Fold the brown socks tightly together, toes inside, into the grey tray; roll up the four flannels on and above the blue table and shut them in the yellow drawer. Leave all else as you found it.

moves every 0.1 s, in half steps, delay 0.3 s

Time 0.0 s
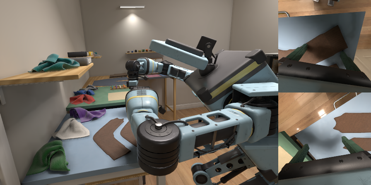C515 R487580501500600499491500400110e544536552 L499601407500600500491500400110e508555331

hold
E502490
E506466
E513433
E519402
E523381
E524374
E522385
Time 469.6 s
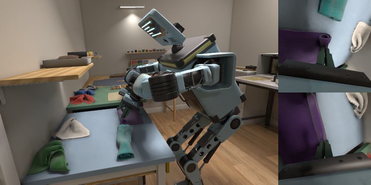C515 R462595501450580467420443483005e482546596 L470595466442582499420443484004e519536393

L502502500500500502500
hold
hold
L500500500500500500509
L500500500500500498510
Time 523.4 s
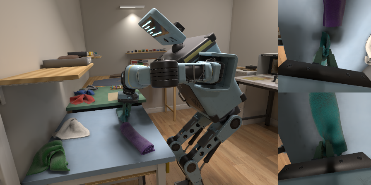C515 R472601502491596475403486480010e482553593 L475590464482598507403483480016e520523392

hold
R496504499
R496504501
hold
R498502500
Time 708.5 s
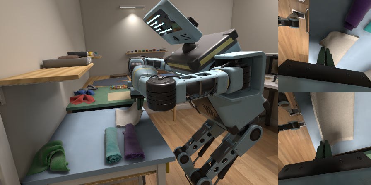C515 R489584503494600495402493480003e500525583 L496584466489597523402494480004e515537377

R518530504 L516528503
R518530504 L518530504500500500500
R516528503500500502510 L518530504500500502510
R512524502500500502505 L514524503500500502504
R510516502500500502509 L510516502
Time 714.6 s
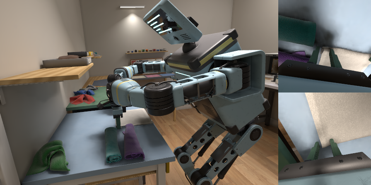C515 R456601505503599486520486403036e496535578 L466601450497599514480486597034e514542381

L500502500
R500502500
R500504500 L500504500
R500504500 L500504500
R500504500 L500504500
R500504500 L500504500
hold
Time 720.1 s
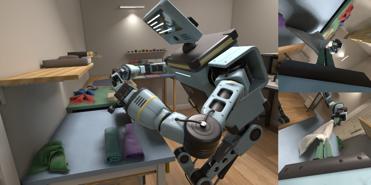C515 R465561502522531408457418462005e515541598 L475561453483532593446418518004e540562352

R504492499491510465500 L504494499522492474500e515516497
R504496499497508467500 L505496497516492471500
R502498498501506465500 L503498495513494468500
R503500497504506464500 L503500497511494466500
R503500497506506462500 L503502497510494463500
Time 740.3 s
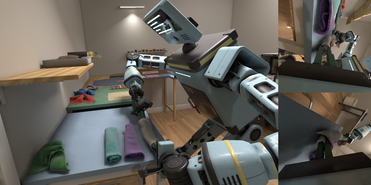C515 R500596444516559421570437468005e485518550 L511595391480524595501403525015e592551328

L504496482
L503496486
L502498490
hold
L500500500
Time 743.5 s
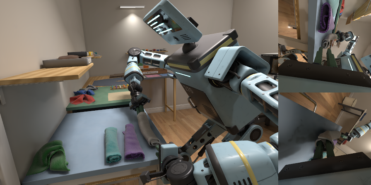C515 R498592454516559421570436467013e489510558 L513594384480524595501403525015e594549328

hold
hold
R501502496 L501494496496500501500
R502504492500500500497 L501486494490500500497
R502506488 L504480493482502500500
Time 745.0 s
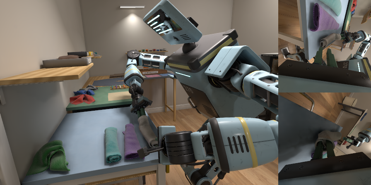C515 R500594448516559421570436467013e487515553 L513587386483548586503413549012e596540327

R501500496 L498498510e490486498
R501502496 L498500512496500499500e488484498
L498500512496500499500e488480498
R500502498500500500505 L498498512496502499500e486480497
R501500496e502502500 L499498512496502501500e488478499
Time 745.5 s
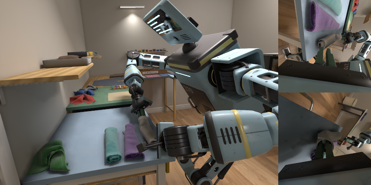C515 R500595447516559421570436467008e486516553 L512587389483551584503415552011e594536326

R501502494500500500497e502502498 L499500516494500501500e484472501
R503502495 L495500522492500500500
R502504492 L495500523492502500500
R502504490 L497504526492502500500
R502502488 L494506529492500500500e461454508
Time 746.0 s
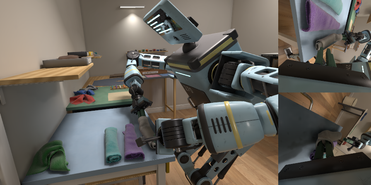C515 R500595446516559421570436467008e486516552 L512586392483555582504417556011e591530326

R502502488 L496514530494500501500e461462508
R500504490 L497520526494502501500e468484506
L499528514e477506503
R500500498 L499532504e488516499
L500528500e494518499
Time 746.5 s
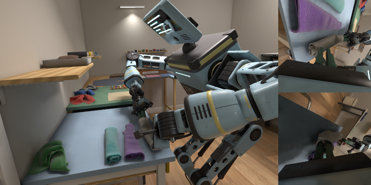C515 R501596443516559421570436467008e485518550 L510589400484561578504422562011e582521327

L500520500e498514498
L500510500
hold
hold
hold
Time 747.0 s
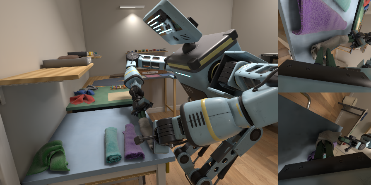C515 R501596442516559421570436467008e485518549 L510595401484561577505422563011e579524327

L500502500
hold
hold
L500504500
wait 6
R499500504
R498498508500500500505
R497494514 L500504500
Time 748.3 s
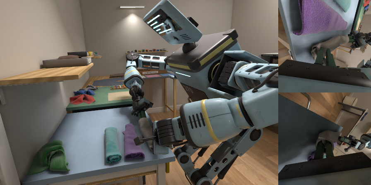C515 R501596442516559421570436467008e485518549 L510596401484561577505422563010e579524327

R496492518
R496490520500500500496
R496490518 L500504500498500500500
R496492518
R496490520
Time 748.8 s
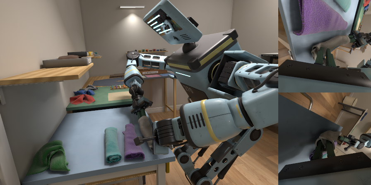C515 R500594446516559421570436467011e486516552 L510596401484561577505422563010e579524327

R496488520
R496488518
R498490512
R498494508
R499496506
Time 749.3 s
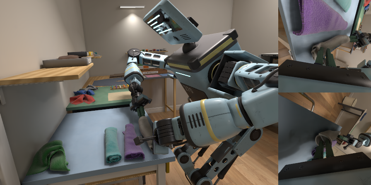C515 R499592451516559421570437467009e488512556 L510596401484562577505423563010e578524327

hold
hold
hold
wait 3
R496490509 L500486498
R492478521500498502506 L501470496500500500503
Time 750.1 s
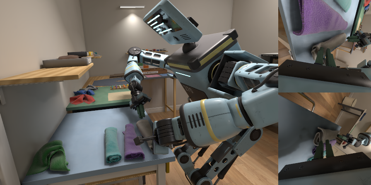C515 R499590453516559421570437467009e489510557 L510596401484562577505423563010e579524327

R488472528500492510500 L501464494498508508500
R487474532498484518503 L500468492494518517500
R487476530499480522500 L498474489491522523500
R488478526500478527500e521454498 L496478491490524527500e513510497
R492482521500478527500 L497482493490524527500e509516498
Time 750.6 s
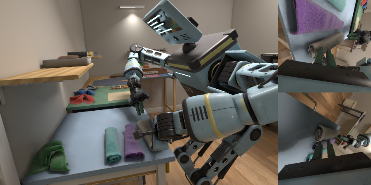C515 R497586457516559421575440471015e492504559 L510590400485562577511424564013e581523327

R492484519499478526503 L498484491491524525504e509514496
R490486516499478526500e513488517 L495486493491524525500e504510499
R490486516500478527500e511496517 L493488494491524525500e502508500
R490488516500478527500 L493490494490524527500
R493490515499478526504 L493492494492524527500
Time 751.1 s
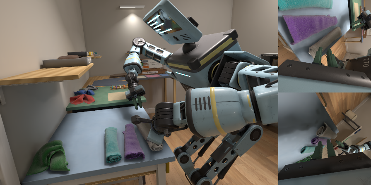C515 R494580464518563424591460488016e497494561 L509584398487565575543436564017e584526327

R493492513499478526500 L493492494491524525500
R493492513499478526500e509496514 L493492494491524525504
R491492514499480526500e509498516 L491494494491522525500
R491492514499480526500e509496514 L491496494490524527500
R493494515500478527500e509498514 L491494494491524525500
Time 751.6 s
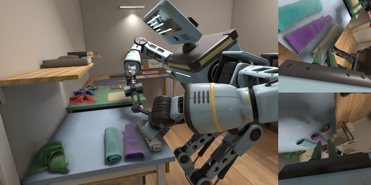C515 R491577468517567427598485509020e500491564 L507582396487569572570455555018e584527327

R492494517501478525503e508502518 L493496494491524525500
R492494517499476522500e506506518 L491496494491526523500
R492494519499476522500e506510520 L491496494490528520503
R492496519502476521500e506514522 L489496494490528520500
R490494516502476521500e505516524 L489494494490528520500
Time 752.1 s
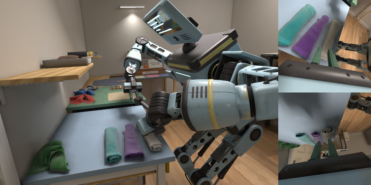C515 R489575473515570430594511532023e503491570 L505580394487572568591481537021e582526327

R492496517502478521500e505516524 L489496494490528520500
R492494517499478522503e505518524 L485496493490528520500
R492496517499476522500e505520524 L485498493490528520500
R492496519502476521500e504524521 L485498495490528520500
R492496519502476521500e505526526 L483498494489528522500
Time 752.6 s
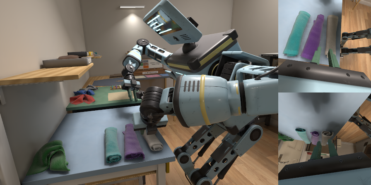C515 R487574477516574434582527550023e504495575 L502579393490576565599500515024e578525327

R492496517500476520500e503528523 L485496495490528520503
R492498517500476520500e504526521 L485498495490528520500
R492498517501476523500e504526519 L481498494490528520500
R492498517501476523500e506528522 L481500494490528520500
R492498517500476520500e506530522 L483500494489528522500
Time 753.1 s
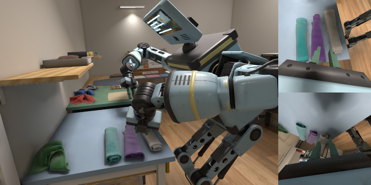C515 R485573482515577438559543568026e505503583 L497578391491580559596522484027e572523329

R492498519500476520500e505530517 L483500494489528522500
R492498519502476521500e505524515 L482498496490528520500
R492500517502476521500e505524515 L482500496488528518500
R492500517500476518503e503528513 L483502494488530516500
R494500519500474518500 L483502494491532514500
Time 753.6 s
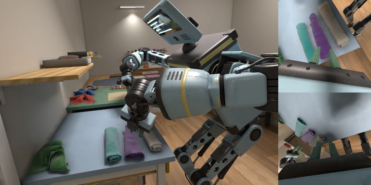C515 R483572487513580441535552578026e507509587 L493578389490584554584536459027e569522330

R494500517501476516500 L485504495491530512500
R496500509500484510500 L492504498494518507500
hold
hold
hold
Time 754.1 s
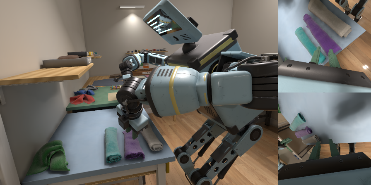C515 R481572491512582445506555583029e508515591 L488579388493587548563541434027e563522332

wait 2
R498500508501490506500 L492500498495514505500
R496498518501478513500 L484502497489526512500
R495498522501474516500 L480504496489532514500
R494500519500472518500 L481508494489532512500e475496511
R494500519501472516500 L482508496489532512500e475490513
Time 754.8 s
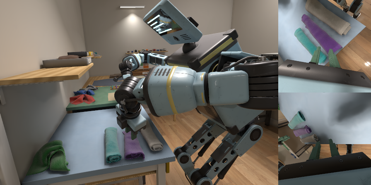C515 R481572492513583446499555584029e508515591 L487579388494588547557542429027e562522332

R494500519501474516500 L480508496489532512503
R494500519501474516500 L480510496489532512500
R494500517500472518500 L480508496489534514500
R494502517500472518500 L482508496489534514500
R494502517501474516500 L482508496489532512500
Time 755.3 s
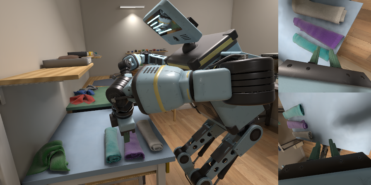C515 R479572498513585449470552580029e510517593 L482581387496592539528539412030e556521335

R492500517501474516500 L480508496489532512500
R492500517501474516500 L480508496489532512500
R495500515501474516500e507496506 L480508498489532514500
R495500513501474516500 L480506496489532514500
R495500513501476515500 L482504496487530512500
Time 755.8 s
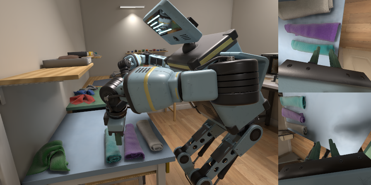C515 R477572503511587453440544567029e512519595 L476584386496595530490530405030e549522339

R495500513499478512500 L482504496485530511500e485492511
R496500511500480510500 L482502496483530511500e485490511
R498500510500480508500 L484502497483530511500e488492510
R498500510500480510500 L487504495483530511500e490494508
R496500509500480510500 L486504497483532511500e490494508
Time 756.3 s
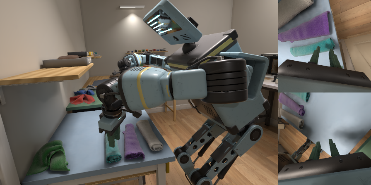C515 R476572506510589455422535552029e513518596 L472585385493597521463517409030e546521341

R498500510500480510500 L484500497483532513500e492494507
R496500509498480510500 L484500497483530513500e495494505
R496500509498480510500 L486502497483530511500e495494505
R496500509500480510500 L484500497483530511500
R498500510500480510500 L482502498485530511500
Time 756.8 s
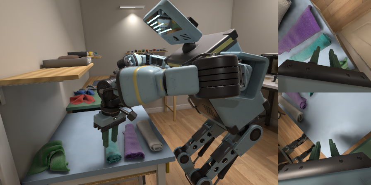C515 R475572509510589456410527534029e514519597 L467586383486599507434496425030e543519343

R498500510500480510500 L480504498485530511500
R496500509500480510500 L480502498483530511500
R496500509500480510500 L478500497483530513500
R498500512500480510500 L474502497483530513500
R498500512500480510500 L472502496483532511500
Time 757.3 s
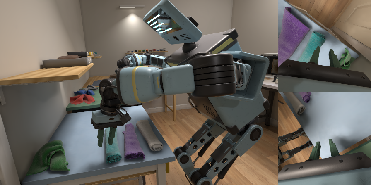C515 R474572512509590457403518516029e515520598 L462586383476597498417479449030e541519345

R495500513500480510500 L470502498483532511500
R495500515500478510500 L464504496485528511500e490496510
R496500518498476510500 L451510492490516510500
R498502520498474512500 L437512487496504509500
R496502518498480510500 L443512488498500508500
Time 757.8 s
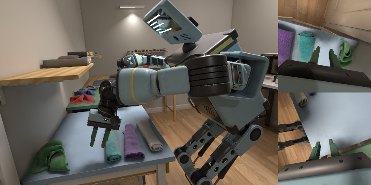C515 R473572515508591459400509499029e516521599 L455586382466594493410465476030e539519346

R498500512499486506500 L457508491499500506500
R499498506 L478502495
R500500502500498500500 L492500498
R500500500
hold
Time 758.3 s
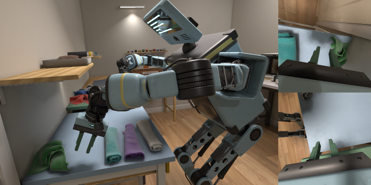C515 R472572519509591459402501480029e518522601 L442589379459591491411458482030e533522352

L500500498502500502500
L499498494505498505500
L498494489510496508503
L494492482516494514500
L490494478521494517500
L488496477523494519500
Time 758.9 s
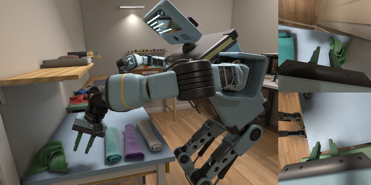C515 R472572519509591459402501480029e518522601 L441589379457590492412457480030e533522351

L488498479524492519500e528514475
L483502484524492519500
L479506485523494519500
L480508490517496516500
L486508491512496511503
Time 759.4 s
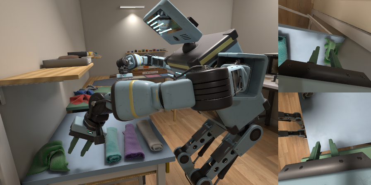C515 R472572519509591459402501480029e518522601 L439587374444583506421449466033e541526344

L491504496507498506500
hold
hold
hold
hold
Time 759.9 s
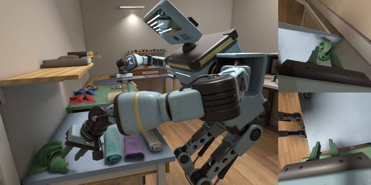C515 R472572519509591459402501480029e518522601 L434589371434574515429445455036e543531342

hold
L498504502
L493510503
L489516502
L485518501500498500497
L485518503
L487518503500500500492
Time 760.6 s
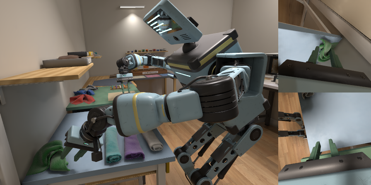C515 R472572519509591459402501480029e518522601 L433591371434574515429445455036e542532343

L492514500
L496506501
L498500502
hold
hold
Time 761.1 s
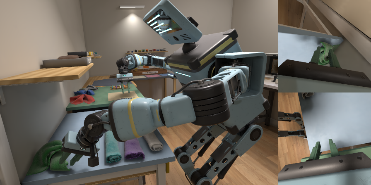C515 R472572519509591459402501480029e518522601 L430595372434574514429446455027e539535345

L500500500500500500494
hold
hold
hold
L500500500500500500494
hold
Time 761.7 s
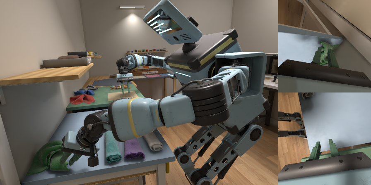C515 R472572519509591459402501480029e518522601 L430595372434574514429445455021e539535345

L500500500500500500494
hold
L500500500500500500497
hold
hold
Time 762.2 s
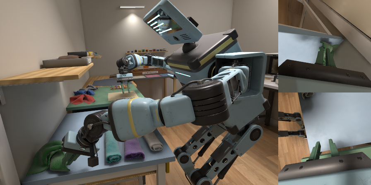C515 R472572519509591459402501480029e518522601 L430595372434574514429445455009e539535345

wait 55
L500500498500500500504
hold
L498500498500500500506
L498498500
L498498500500500500507
L496500499
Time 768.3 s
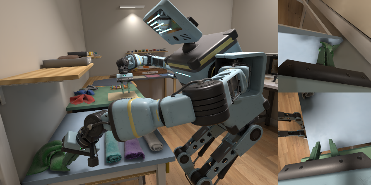C515 R472572519509591459402501480029e518522601 L430595372434574514429445455010e539535345

L492502498
L488506498
L488508498
L488510499
L490506500
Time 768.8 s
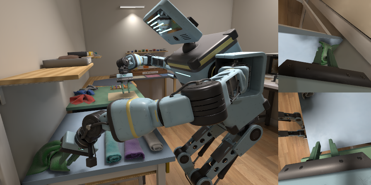C515 R472572519509591459402501480029e518522601 L428595371434574514429445455017e538536347

hold
hold
L500500500500500502493
hold
hold
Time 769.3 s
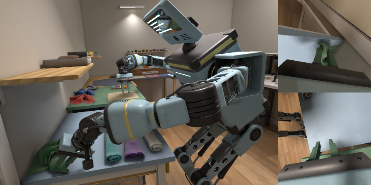C515 R472572519509591459402501480029e518522601 L426597371434574514429446455017e536537348

hold
L500500498500500500495
L500500498500500500495
L500500500500500500503
L500500500500500500495
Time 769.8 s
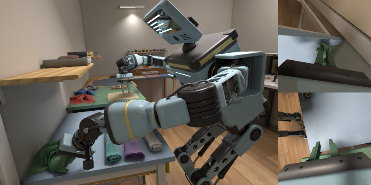C515 R472572519509591459402501480029e518522601 L426597371433573514430445455004e536537348

hold
hold
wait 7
L503488505496502499500
L508474512494504499500
L510462522490508500500e505470495
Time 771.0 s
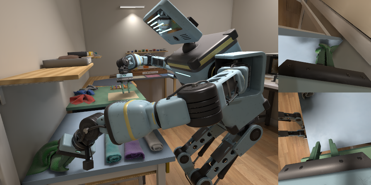C515 R472572519509591459402501480029e518522601 L426597371433573514430445455003e536537348

L510456531487512501500e500464498
L508454539487512501500
L505460544487512501500
L499466551487512501500
L495470554487512501500
